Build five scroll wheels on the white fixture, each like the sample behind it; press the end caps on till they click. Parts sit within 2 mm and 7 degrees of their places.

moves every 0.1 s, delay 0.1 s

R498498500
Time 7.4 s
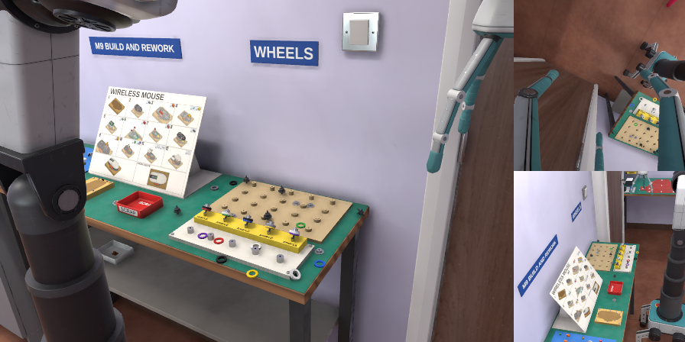C524 R575548380500600500418500558175t500404700i583548700m417548700e524477303

R493491505500501500500t500505500i496498500m504498500
R483479514500502500500
R473467524500503500500t500510500i491495500m509495500
R465460532500504500500t500505501i493496502m507496502
R460458536500505500500t500519504i476486505m524486505
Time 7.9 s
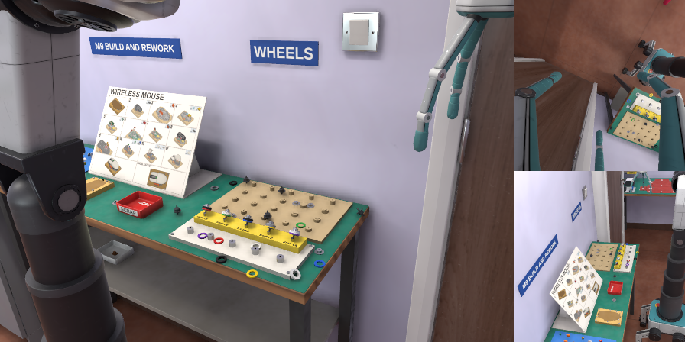C524 R570541385500600500420500560162t500413700i576544700m424544700e525478304

R457460538500506500500t500502499i499499499m501499499
R455464540500506500500t500505498i499499497m501499497
R454469542500506501500t500498498i506504497m494504497
R452475544500506501500t500515502i481489502m519489502
R450481545500506501500t500502500i499499500m501499500
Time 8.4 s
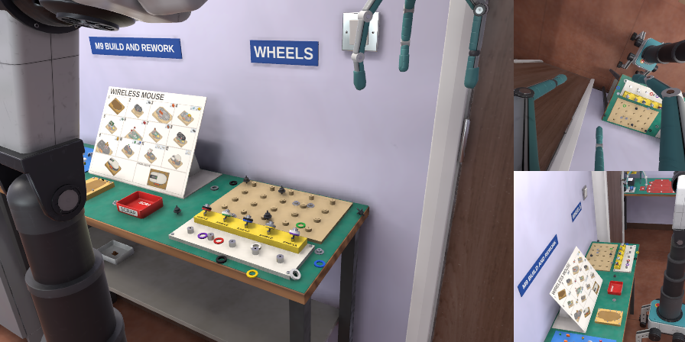C524 R552526403501600500425501567144t500421700i568539700m432539700e536482316

R449489546500507501500t500505499i497498499m502498499
R449496546500507501500t500505499i502501498m498501498e524512555
R449505546500507500500t500510500i493496499m507496499e520511554
R449512545500507500500t500503500i496498500m504498500e515504552
R450519543500507500500t500515500i479488500m521489500e511498547
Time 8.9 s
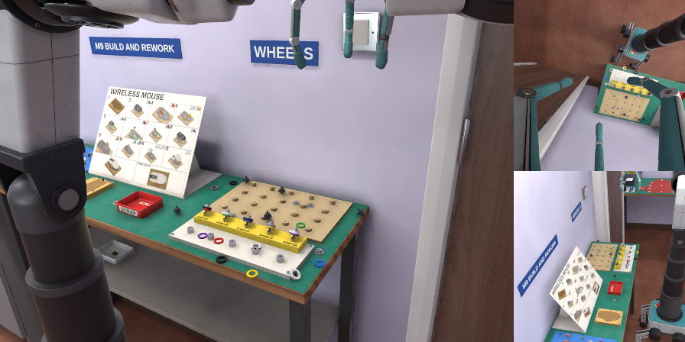C524 R532523423501600500432501574120t500435700i558533700m442533700e549489341

R452524542501506501500t500501500i498499500m502499500e507498544
R454530540501506501500t500505499i497498499m503498499e505502542
R456535539501506501500t500503499i500500499m501499499e503503542
R458539537501505500500t500511500e501507542
R459543535501505500500t500506500i495497500
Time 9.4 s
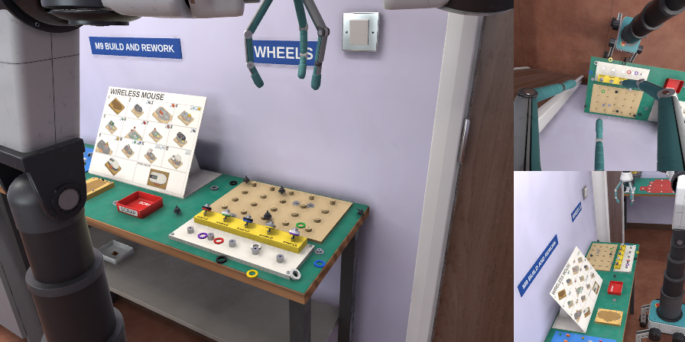C524 R513536442500600499440501580100t500444699i549528699m451528699e554489364

R461545533501505500500t500505500i495497500m505497500
R462548532501505501500t500505500i495497500m505497500
R464549531501505500500i495498500
R466551530501504500500t500507500i491495500m509495500
R467551529501504500500t500519497i476486496m524486496
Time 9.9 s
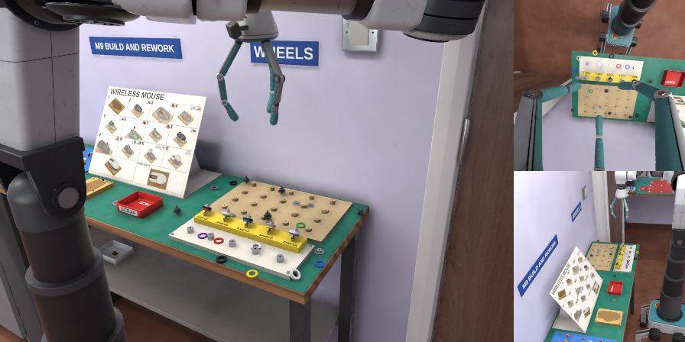C524 R498556457500600499446501584082t500453700i541524699m458524699e553499385

R469552527501504500500t500505500i494496500m506497500
R473546523501503500500t500494501i507504501m493504501
R479537517501503500500
R486524511t500494500
R492512505
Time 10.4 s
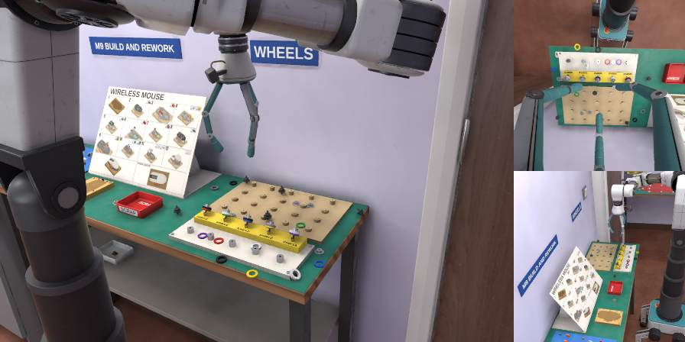C524 R487576468500600499450501587077t500455700i539522700m461522700e547513399

hold
hold
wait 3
R498498500
R497497500
hold
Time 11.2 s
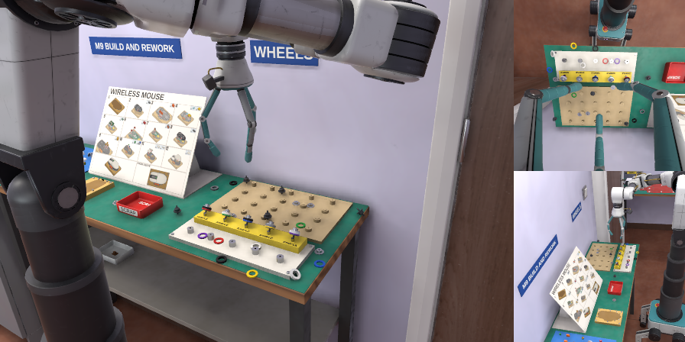C524 R486579469500600500451500587079t500454699i540523700m460523700e546515400

hold
hold
R498498500i499500500m501500500
R493494502t500506500i495497500m505497500
R485491506500502500500t500512500i490494500m510494500e497495513
R471496514500509500500t500512500i490494500m510494500
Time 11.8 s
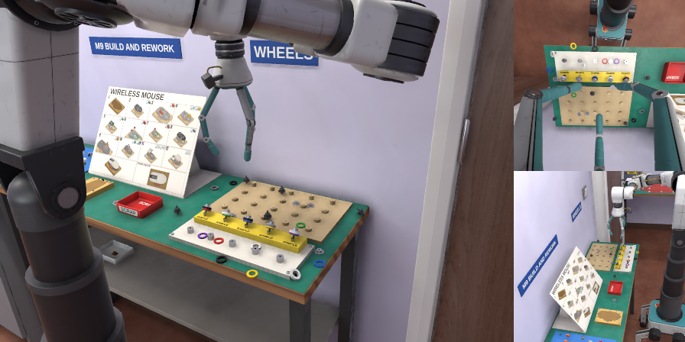C524 R486578469500600500451500587076t500455699i538522700m462522700e546514401

R457505521500516500500t500512500i489494500m511494500
R448513527500523500500t500512500i489494500m511494500
R444519528500527500500t500512500i490494500m510494500
R445525527500530500500t500511497i486492496m514492496
R447529526500532500500t500501500i499499500m501499500
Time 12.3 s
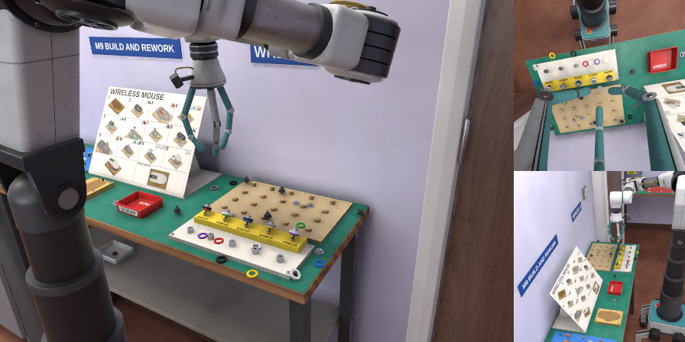C524 R469580478500600500473500596036t500476700i521513700m479512700e536519418

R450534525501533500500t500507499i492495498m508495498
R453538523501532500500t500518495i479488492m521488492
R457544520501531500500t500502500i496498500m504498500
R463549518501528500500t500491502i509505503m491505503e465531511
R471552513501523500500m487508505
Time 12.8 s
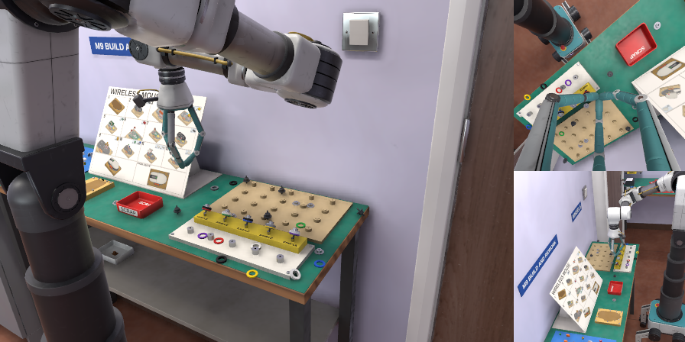C524 R449595490500600499520501598000t500492696i505502695m495502695e519532432

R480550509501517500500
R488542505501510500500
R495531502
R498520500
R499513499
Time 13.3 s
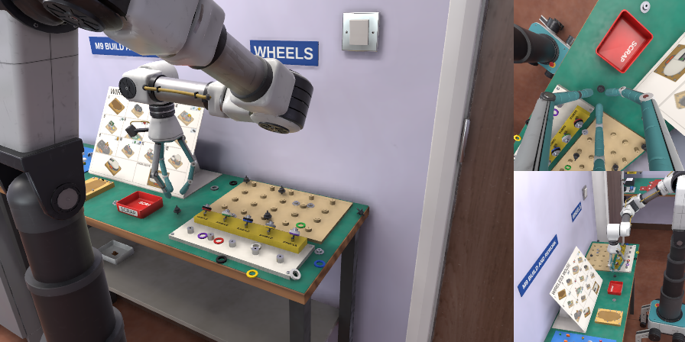C524 R441615494500600499543500590028t500479699i518510699m482510700e509543433

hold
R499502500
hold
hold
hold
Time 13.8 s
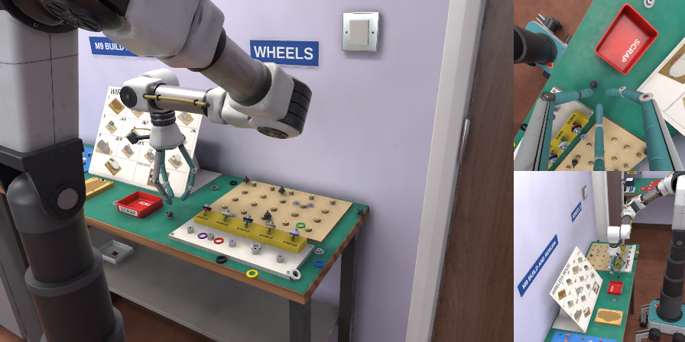C524 R441619494500600500543500590028t500479699i518510699m482510700e508544432

R498492498502498499500m501500500
R496485497504495497500t500502500i497499500m504498499
R493485493507490494500t500508498i490494497m511494496
R491490490509487491500t500501500i498499500m502499499
R489496488511484489500t500499501i503501501m496502501e497494507
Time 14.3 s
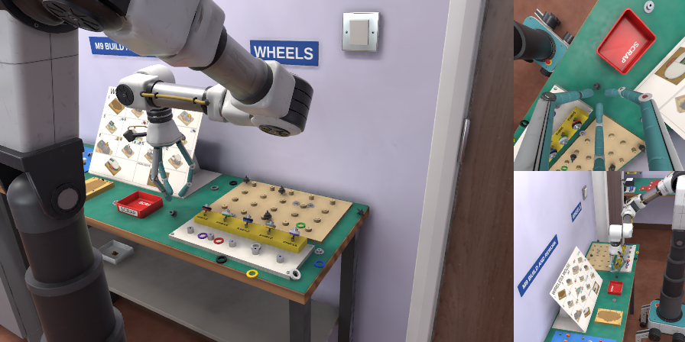C524 R440615494503600504538495592021t500482699i514508699m487508698e509543433

R488498487511484487500
R488499487511484486500i503502501
R487501486510484486500
R487502486510484486500
R488503487509484485500
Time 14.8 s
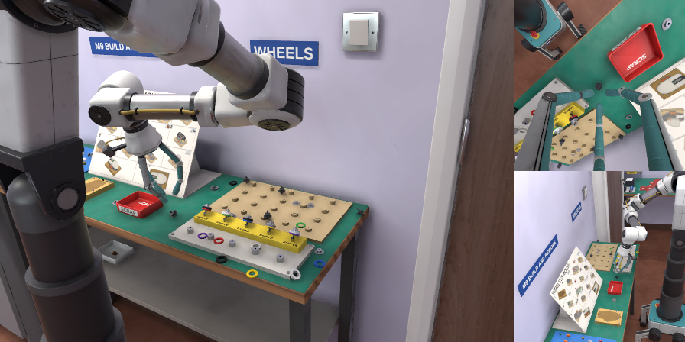C524 R437614490519596522512476596026t500481700i517510700m483510699e506542436

R488503487509484484500
R488504487508485484500
R489505487508485483500
R489506488507486483500e473498515
R490507489507486482500
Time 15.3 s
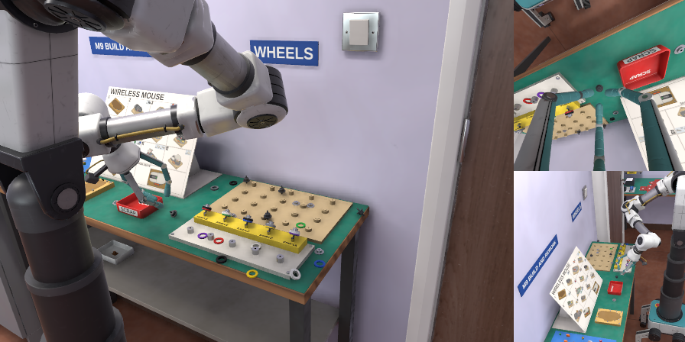C524 R433616485533586539483465592026t500481700i517510700m483510699e498542442

R491508491506487482500
R494512494505490485500
R497514498503493489500
R501513502
R502510503
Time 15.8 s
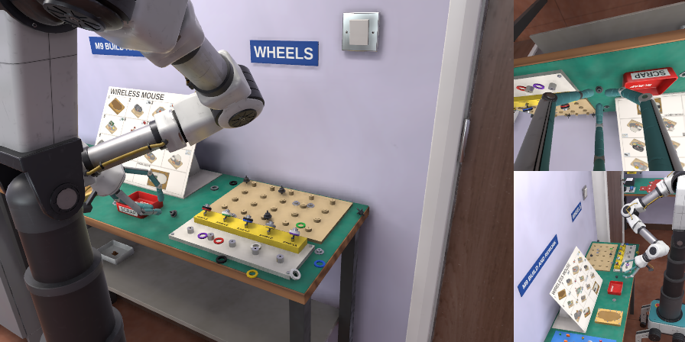C524 R431619483544573552459465584026t500481700i517510700m483510699e486543447

hold
hold
R499500500
hold
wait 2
R499491499500499500500
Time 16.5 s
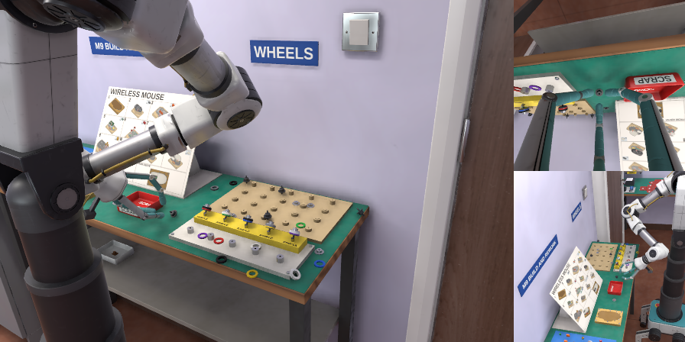C524 R432622484545572553457465584026t500481700i517510700m483510699e486543446

R500485499500497501500
R506487505499494502500e519483505
R513496511498492503500e527478504
R513504513498493503500
R509508510
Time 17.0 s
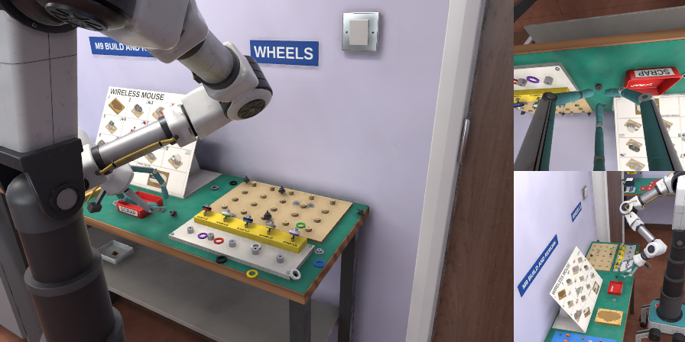C524 R434619486539574555452465581026t500481700i517510700m483510699e491539447

R503508506
R501507503
hold
hold
R499500500
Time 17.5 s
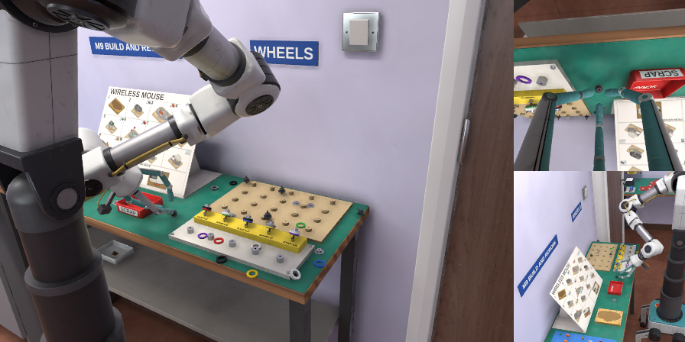C524 R436622488537574555451465580026t500481700i517510700m483510699e494537447

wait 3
R499505502502500497500
R500511504503500495500
R502515506
R502514506502500498500e498511494
R503512505e502512491
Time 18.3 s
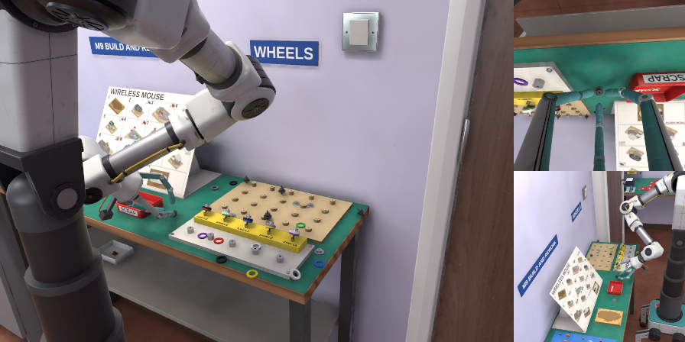C524 R437625490540572557450465579026t500481700i517510700m483510699e492539447

R502508503e504512490
R500504502e503507493
hold
R499501501t500499500
Rt500502500i497498500m502499500
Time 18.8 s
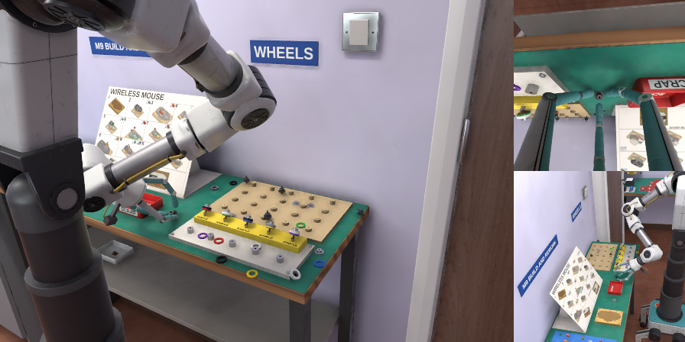C524 R438628491541571558450465579025t500481699i517510700m483510699e492543444

Rt500504500i496497500m504498500
Ri496497500
Rt500504500i495497500m504498500
Rt500504500i495497500m504498500
Rt500504500i495497500m504498500
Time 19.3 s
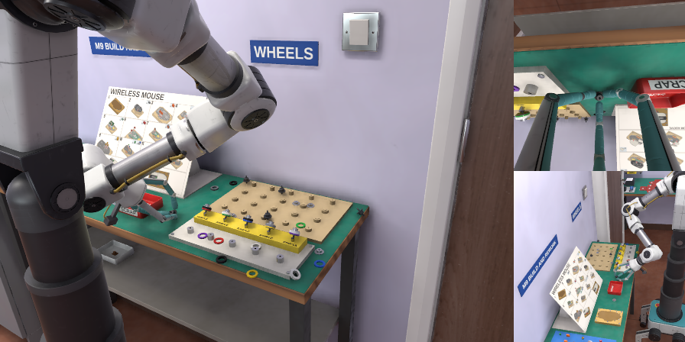C524 R438629491541571557450465579016t500486699i512507700m487508699e492543444

Rt500504500i495497500m504498500
Rt500502499i495497498m504498498
Rt500506497i490494495m509495496
Rt500510496i485492493m514492494
Ri486492494
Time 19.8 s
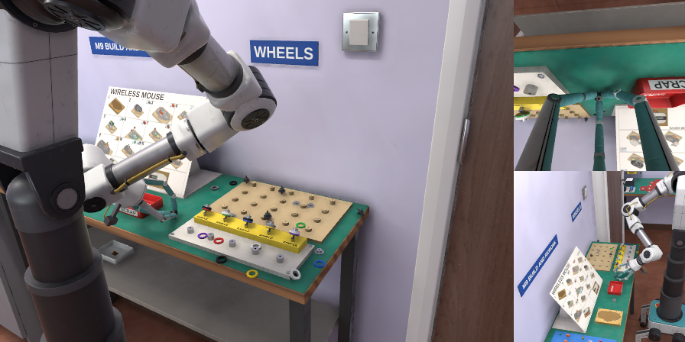C524 R438629491540571558450465579010t500488699i509505700m489506699e492543444

Ri487493494
Ri487492494
hold
hold
R498489495499500500500
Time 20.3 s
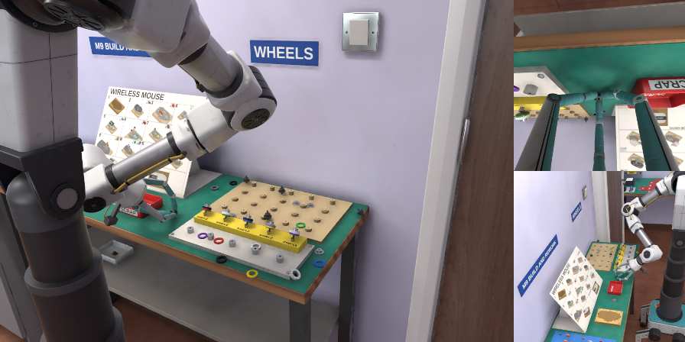C524 R438629491540571558450465579009t500489699i508505699m489506699e492543444

R499478490497500502500
R507469483492501505500
R517466477486501509500e544476493
R526469473482500511500e556471486
R532473472481500512500e562468479
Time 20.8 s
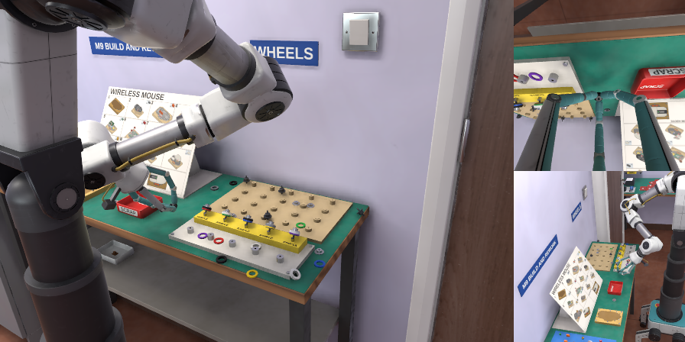C524 R441619485535580549453470583009t500489699i508505699m489506699e500539442

R535479471480500513500e562469471
R537482472480500513500e561467466
R537486473480500513500e557467462
R538489474480500513500e552467459
R537493475480500513500e546469458
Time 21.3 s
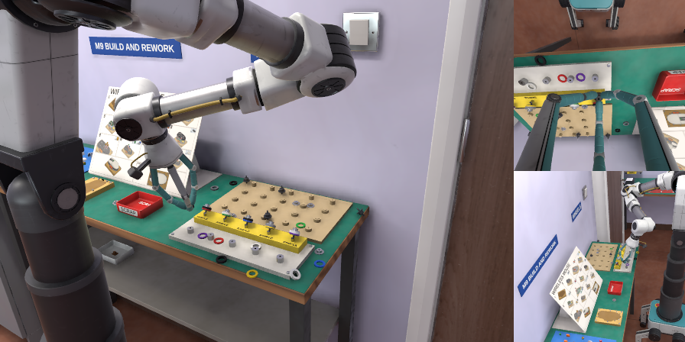C524 R455613470517596524457486589009t500489699i508505699m489506699e526525430

R535497477481500512500e539472460
R528503482485501510500
R519508488489501507500
R509510493
R503509497497500502500
